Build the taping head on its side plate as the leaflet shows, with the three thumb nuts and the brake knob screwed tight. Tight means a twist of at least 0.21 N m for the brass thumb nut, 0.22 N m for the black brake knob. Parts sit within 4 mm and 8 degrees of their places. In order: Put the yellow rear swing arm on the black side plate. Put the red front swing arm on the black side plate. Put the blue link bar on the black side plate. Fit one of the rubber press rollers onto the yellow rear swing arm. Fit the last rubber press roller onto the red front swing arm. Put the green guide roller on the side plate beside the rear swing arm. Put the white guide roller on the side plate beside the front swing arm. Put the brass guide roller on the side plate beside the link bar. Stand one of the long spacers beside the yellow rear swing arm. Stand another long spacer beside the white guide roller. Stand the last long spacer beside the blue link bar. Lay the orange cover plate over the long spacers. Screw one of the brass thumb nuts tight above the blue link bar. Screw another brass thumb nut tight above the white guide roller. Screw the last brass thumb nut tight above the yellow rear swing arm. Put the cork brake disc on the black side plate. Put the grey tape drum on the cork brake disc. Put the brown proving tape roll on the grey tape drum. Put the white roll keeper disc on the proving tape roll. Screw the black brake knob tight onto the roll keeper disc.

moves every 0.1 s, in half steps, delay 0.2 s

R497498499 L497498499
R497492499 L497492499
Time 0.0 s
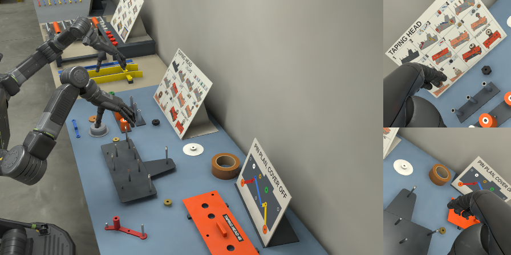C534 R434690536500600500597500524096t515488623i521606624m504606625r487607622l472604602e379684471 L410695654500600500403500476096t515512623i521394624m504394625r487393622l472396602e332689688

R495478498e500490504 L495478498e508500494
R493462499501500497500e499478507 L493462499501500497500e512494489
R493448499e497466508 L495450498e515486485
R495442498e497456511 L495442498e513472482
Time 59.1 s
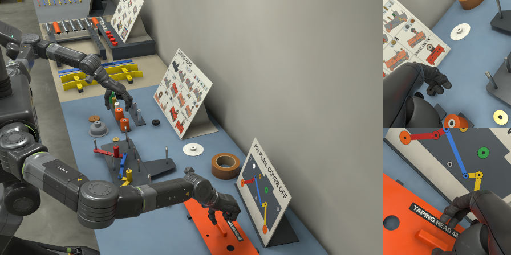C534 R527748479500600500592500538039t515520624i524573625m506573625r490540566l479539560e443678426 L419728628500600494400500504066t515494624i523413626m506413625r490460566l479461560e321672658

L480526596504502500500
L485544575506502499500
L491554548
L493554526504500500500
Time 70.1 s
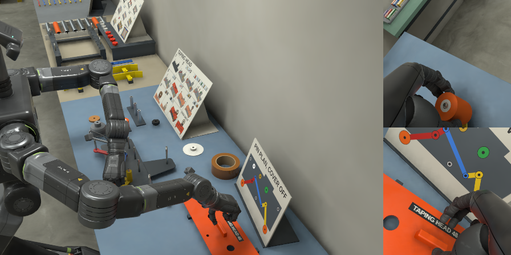C534 R527748479500600500592500538039t515520624i524573625m506574625r490540566l479539560e443677427 L429749515498600500504500600032t515478624i524430625m506431625r490457556l478459551e408680610

L498492501t500501500i500498500m500498500
L498472501t500501500i500497500m500497500
L496446502t500502500i500497500m500497500
L496420505500498500500t500508500i500492500m500491500r500501502l500500502e497452508
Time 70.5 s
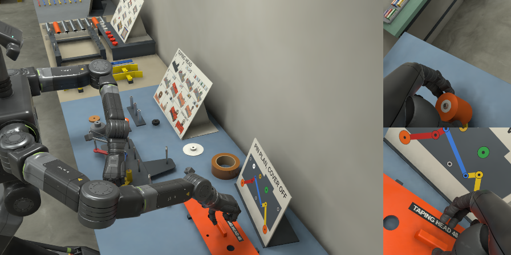C534 R527748479500600500592500538039t515520624i524573625m506573625r490540566l479539560e443677427 L429749515498600500504500600036t515480624i524428625m506429626r490457556l478459551e408680610

L495408516500496500500t500512500i500488500m500487500r500502506l500501503e492442515
L496420556500492500500t500511500i500489500m500488500r500501505l501502506e472450551
L494444600500488500500i500493500e450470585
L492470633500484500500m501497500r500500502l500500503e429488607
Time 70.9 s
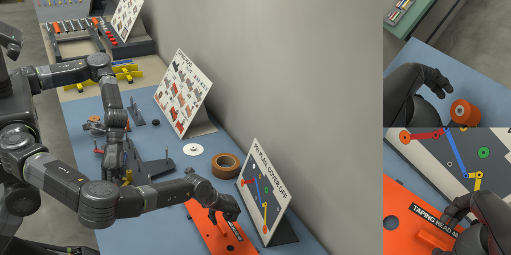C534 R527748479500600500592500538039t515520624i524573625m506573625r490540566l479539560e443678426 L429735516498600500503500600052t515487624i524420626m506420626r490458559l478459553e407671612

L490488645500482500500r500500502l500500502e415500610
L488498646500484500500l500500502e408506600
L489500643500484500500r500500502e398506594
L489500643500484500500
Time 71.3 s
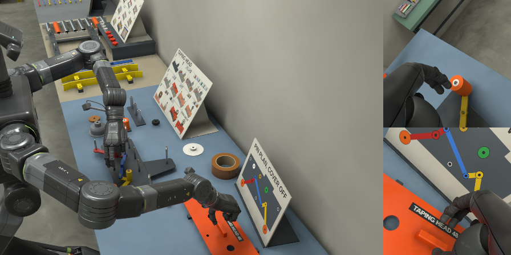C534 R527748479500600500592500538039t515520624i524573625m506573625r490540566l479539560e443678427 L428728535499600500495500600065t515493624i524413626m506413626r490459562l479460557e394668632

L491498642500484500500l500500501
L491500647503484501500r500501501
L492500649503484501500e400510545
L491498647503484501500r500501501e404504536
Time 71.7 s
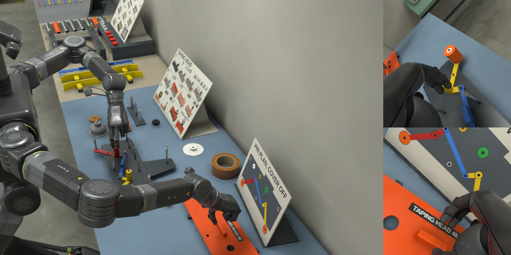C534 R527748479500600500592500538039t515520624i524573625m506573625r490540566l479539560e443677427 L426728567500600499482501598066t515494624i524413626m507413626r490459565l479461559e373670649

L489498648500482500500e407504528
L489498643500484500500e418506520
L491498642500484500500
L492504633503486501500
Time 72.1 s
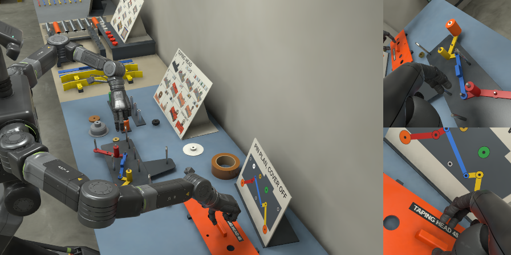C534 R527748479500600500592500538039t515520624i524573625m506573625r490540566l479539560e443678426 L425728597500600499470501596066t515494624i524413626m507413626r490460566l478461560e353672657

L492510624503486501500
L493526599503488501500
L495542577502488499500
L495554547502490499500
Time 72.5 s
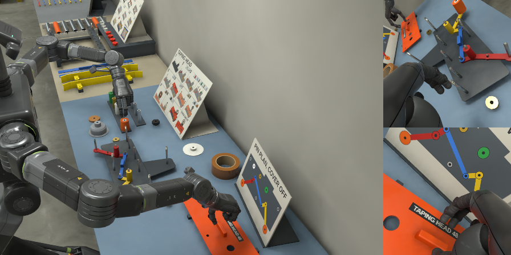C534 R527748479500600500592500538039t515520624i524573625m506573625r490540566l479539560e443677427 L423728621500600499462501592066t515494624i524413626m507413626r490460566l478461560e341674659

L496554527500492500500e496510500
L497546511
L499534503
L497518499
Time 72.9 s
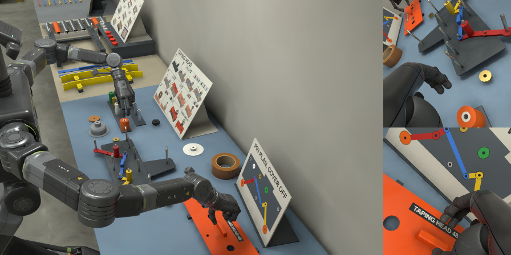C534 R527748479500600500592500538039t515520624i524573625m506573625r490540566l479539560e443677427 L422737635500600500455500589066t515494624i524413626m507413626r490460566l478461560e339677659

L497504499502500499500
L497498499
hold
hold
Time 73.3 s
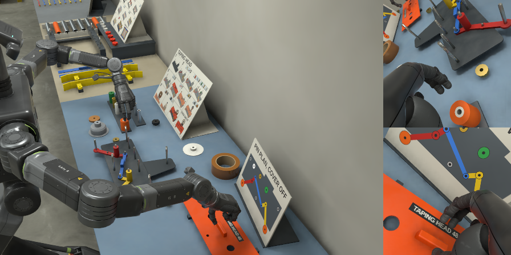C534 R527748479500600500592500538039t515520624i524573625m506573625r490540566l479539560e443677427 L422743636500600500454500589066t515494624i524413626m507413626r490460566l478461560e339678659

hold
hold
L499498498
hold
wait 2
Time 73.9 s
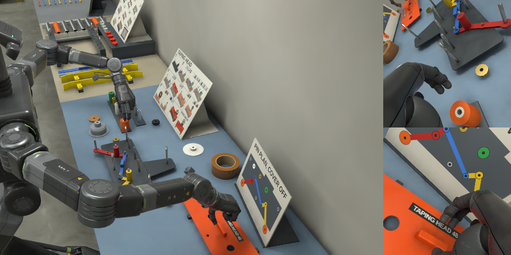C534 R527748479500600500592500538039t515520624i524573625m506573625r490540566l479539560e443677427 L423743636500600500454500589066t515494624i524413626m507413626r490460566l478461560e340678659

L498520501t500495500i500504500m500505500
L496540502
L496548500t500495500i500504500m500505500
L497540499t500495500i500504500m500505500
L499530498i500505500m500506500
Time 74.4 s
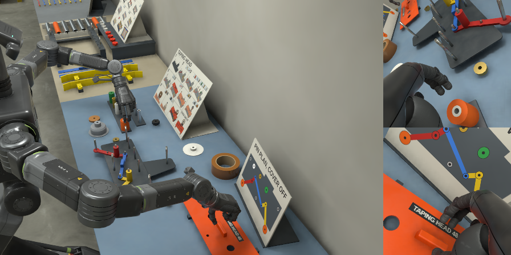C534 R527748479500600500592500538039t515520624i524573625m506573625r490540566l479539560e443677427 L423747636500600500454500589059t515490624i524416626m507416626r490460566l478461560e340680659

L500522500t500496500i500505500m500506500
L497510499t500496500i500505500m500506500
Lt500496500i500505500m500506500
L497498499t500496500i500506500m500506500
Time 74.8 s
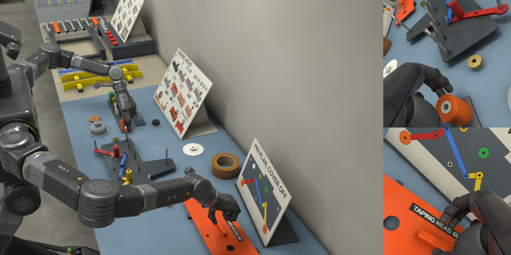C534 R527748479500600500592500538039t515520624i524573625m506573625r490540566l479539560e443677427 L423754636500600500454500589050t515486624i524420626m507422626r490460566l478461560e341682659

Lt500496500i500506500m500506500
Lt500496500i500506500m500501500
Lt500501500i500506500m500499499
Li500506500
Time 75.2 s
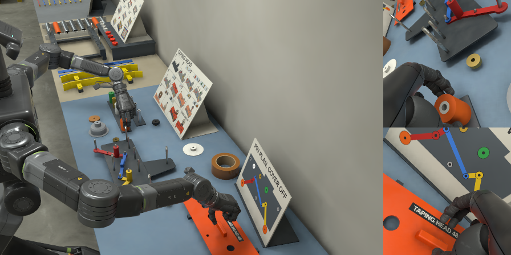C534 R527748479500600500592500538039t515520624i524573625m506573625r490540566l479539560e443677427 L422755636500600500454500589038t515481624i524427626m507429626r490460566l478461560e341682659

Lt500496499i500502499m500504499
Lt500488498i499505498m500507498r500500498l501500498
Lt500486498i499506498m499508498r500500497
Ll501500497
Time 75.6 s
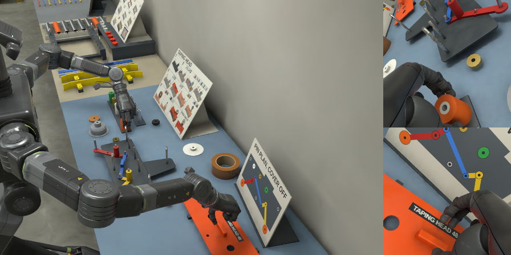C534 R527748479500600500592500538039t515520624i524573625m506573625r490540566l479539560e443677427 L423755635500600500454500589036t515482624i524432626m507429625r490460566l478461560e342682659

Lr500500497
Li499507498r500500497l500500498
L498488501t501487497m500507498r500500497l500500498
L498472501r500500497l500500498
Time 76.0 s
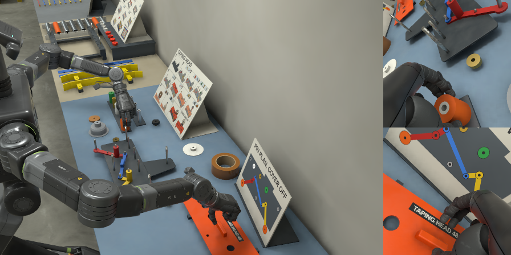C534 R527748479500600500592500538039t515520624i524573625m506574625r490540566l479539560e443677427 L422755636500600500454500589033t515479624i524432625m506431625r490460563l479460557e341682659

L498452501t501486497r500500497l500499498e495476503
L497432499l500499498
L498412496500506500500t501484497i499508499m500508498r499499498l500499498
L496396493500514500500t501483496i499508498m500509497l500499498
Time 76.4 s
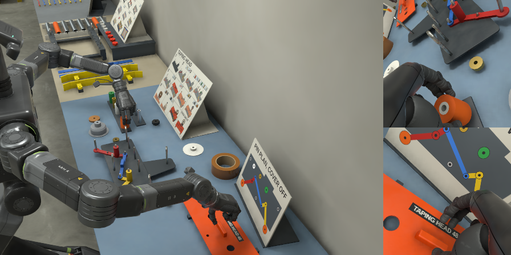C534 R527748479500600500592500538039t515520624i524573625m506573625r490540566l479539560e443678427 L422751636500600500454500589032t515479624i524433625m506431625r491460559l479460554e341681659

L486392473500526500500
L470404441498538501500r500499499l500499499
L455430409498548501500
L444462389500550500500e511484499
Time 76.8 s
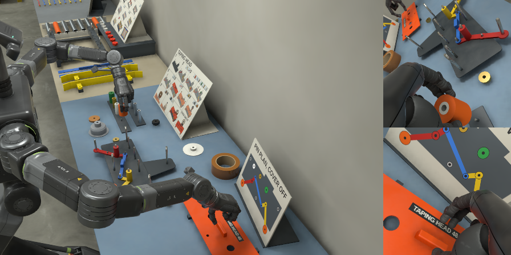C534 R527748479500600500592500538039t515520624i524573625m506574625r490540566l479539560e443678426 L422732634500600500462500593032t515479624i524433625m506432625r490459557l478459552e339675659

L440486380501550502500r500498499e517486498
L441498382500548500500
L445500391498544501500
L450500400498540501500
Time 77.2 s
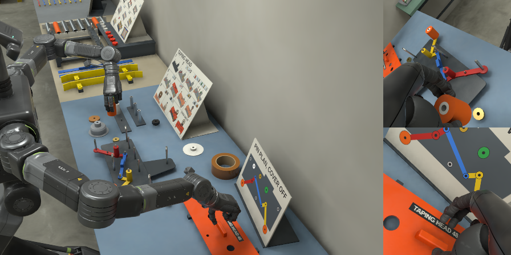C534 R527748479500600500592500538039t515520624i524573625m506573625r490540566l479539560e443678426 L412722614500600501494499600032t515479624i524433625m506432625r490458556l478458551e340672659

L457504414498534501500
L463514429498526501500
L474526450498518501500
L483534473e518510495
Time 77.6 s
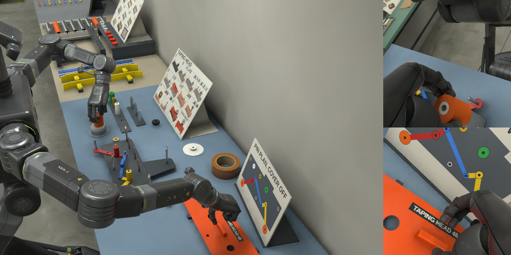C534 R527748479500600500592500538039t515520624i524573625m506573625r490540566l479539560e443678427 L402723594500600501522499597032t515479624i524433625m506432625r490457556l478458551e347672658

L493534490e506508499
L495526498e502508499
L497518499e502508499
hold
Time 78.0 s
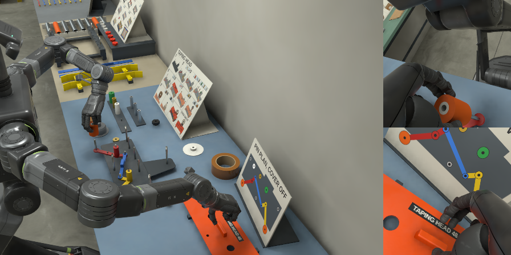C534 R527748479500600500592500538039t515520624i524573625m506573625r490540566l479539560e443677427 L399729587499600500530500595032t515479624i524433625m506432625r490457556l478458551e351673657

hold
hold
hold
L496498502
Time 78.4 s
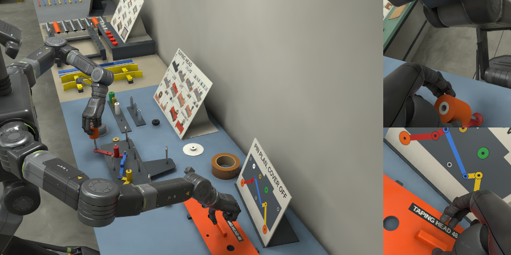C534 R527748479500600500592500538039t515520624i524573625m506573625r490540566l479539560e443677427 L399731586499600500530500595032t515479624i524433625m506432625r490457556l478458551e351674657

L496502502501500497500
L496506500500500496500
L493510499499500494500
L494510501498500496500
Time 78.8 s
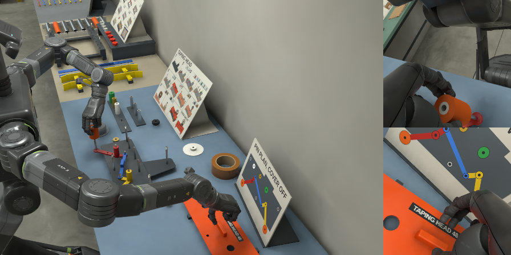C534 R527748479500600500592500538039t515520624i524573625m506573625r490540566l479539560e443677427 L399732586501600500530500595032t515479624i524433625m506432625r490457556l478458551e351675657

L496512502
L498510501
L500508500
L498506501
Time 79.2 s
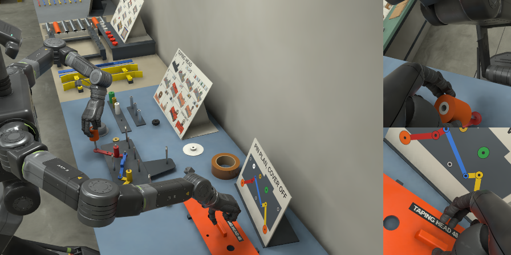C534 R527748479500600500592500538039t515520624i524573625m506573625r490540566l479539560e443677427 L398735586502600499530500595032t515479624i524433625m506432625r490457556l478458551e350676658

L497506499
L497506499
L497504499
L498504501
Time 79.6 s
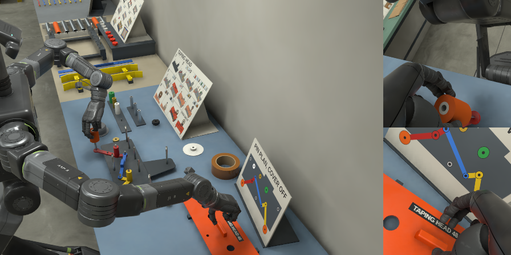C534 R527748479500600500592500538039t515520624i524573625m506573625r490540566l479539560e443677427 L398736586502600499530500595032t515479624i524433625m506432625r490457556l478458551e350676658

hold
hold
hold
L498512501
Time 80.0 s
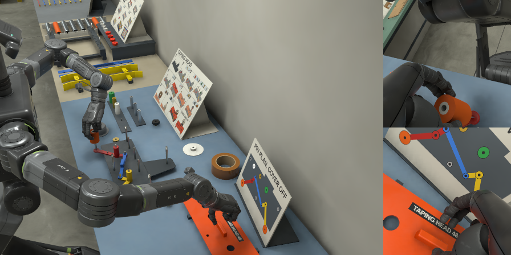C534 R527748479500600500592500538039t515520624i524573625m506573625r490540566l479539560e443677427 L398737586502600499530500595032t515479624i524433625m506432625r490457556l478458551e350677658

L496526502
L496538502
L497540499
L497536499
L497528499
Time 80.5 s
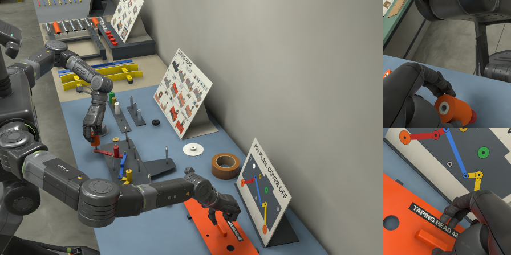C534 R527748479500600500592500538039t515520624i524573625m506573625r490540566l479539560e443677427 L398741586502600499530500595032t515479624i524433625m506432625r490457556l478458551e350679657

L498520501
L498512501
hold
L497500499
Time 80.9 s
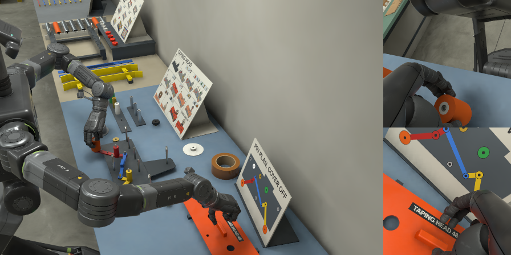C534 R527748479500600500592500538039t515520624i524573625m506573625r490540566l479539560e443677427 L398748586502600499530500595032t515479624i524433625m506432625r490457556l478458551e351682657

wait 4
L496500502
Li499507498m500510496
hold
hold
Lt501491499i499503500m500505499
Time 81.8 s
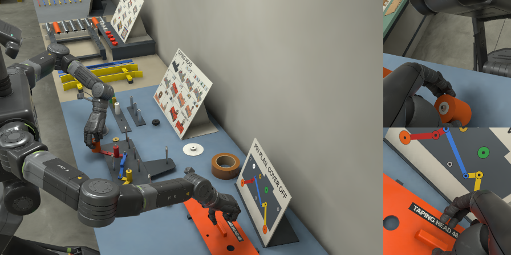C534 R527748479500600500592500538039t515520624i524573625m506574625r490540566l479539560e443677427 L398749586503600499530500595032t515479624i524433625m506432625r490457556l478458551e351682657

L498498501t500499500i500499500m500500501
L498496501t500501500m500499500
L498492501t500501500i500499500m500498500e503488501
L498472501t500502500i500498500m500498499
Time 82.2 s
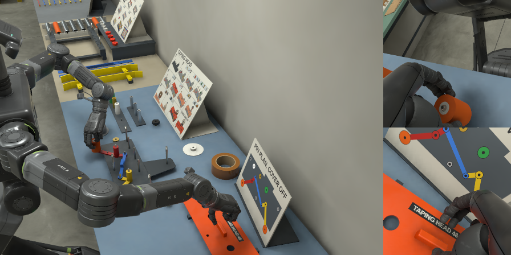C534 R527748479500600500592500538039t515520624i524573625m506573625r490540566l479539560e443677427 L398749586502600499530500595034t515480624i524432625m507431625r490457556l478458551e351682657

L498446501t500502500i500497500m500497500
L498418505500492500500t500507500i500489500m500491500r500502504l501502502
L496406518500484500500t500507500i500488500m500490500l500501503
L496420558500464500500t500505500m500492500r500502507l501502505
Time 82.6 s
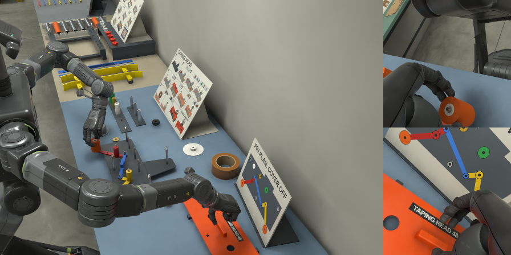C534 R527748479500600500592500538039t515520624i524573625m506573625r490540566l479539560e443677427 L398744586503600499530500595038t515483624i524430625m507428625r490457556l478458551e351679657

L495448604500448500500l500501504
L494476636499438503500r500501504
L495490647499436503500r500500502l500500502
L496498649501436502500r500500502
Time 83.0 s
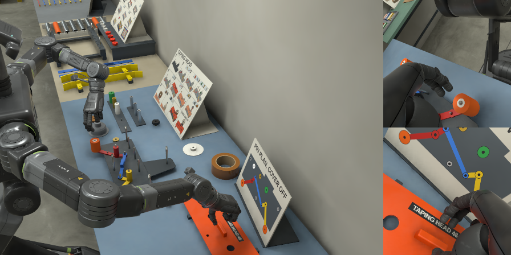C534 R527748479500600500592500538039t515520624i524573625m506573625r490540566l479539560e443677427 L398729597503600500509500600056t515489624i524418625m507418625r490460563l479460556e336674659

L498500648501434502500t500499500r500500502l500500502
L498500648501434502500
L498498648500436500500
L498500648502436499500l501500501
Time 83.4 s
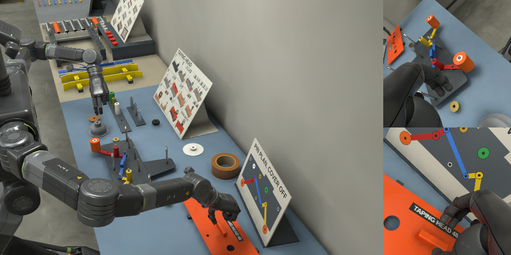C534 R527748479500600500592500538039t515520624i524573625m506574625r490540566l479539560e443677427 L398728626501600500464500593056t515489624i524418625m507418625r490460565l478460558e315675658

L498500648503436501500
L498498648501434502500
L500498647501436502500
L500500638502440499500
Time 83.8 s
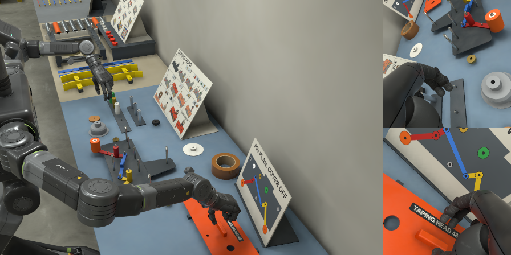C534 R527748479500600500592500538039t515520624i524573625m506573625r490540566l479539560e443677427 L397728656501600500427500569056t515489624i524418625m507418625r490460566l479461560e308675655

L500504626502444499500
L501520606502450499500
L501536585501456502500
L501548558501464502500e514502506
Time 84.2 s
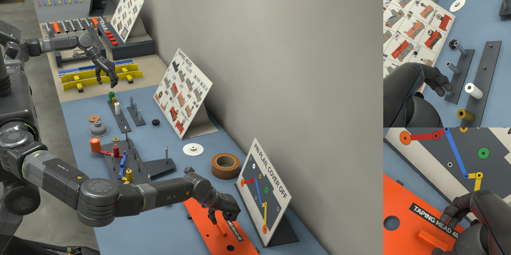C534 R527748479500600500592500538039t515520624i524573625m506573625r490540566l479539560e443677427 L397728681500600500407501537056t515489624i524418625m507418625r490460566l479461560e309675656

L501552533503472501500e509500504
L503546514e505502502
L502536504502494499500e505504502
L502518499e505504502
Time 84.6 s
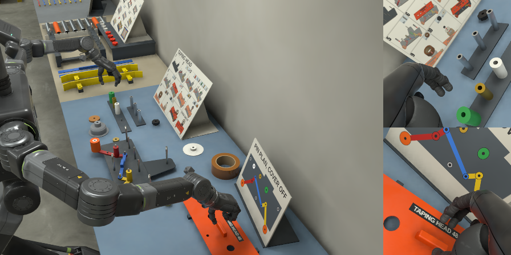C534 R527748479500600500592500538039t515520624i524573625m506574625r490540566l479539560e443677427 L396737697500600499400500507056t515489624i524418625m507418625r490460566l479461560e312675657

Le502498504
L499500498
hold
hold
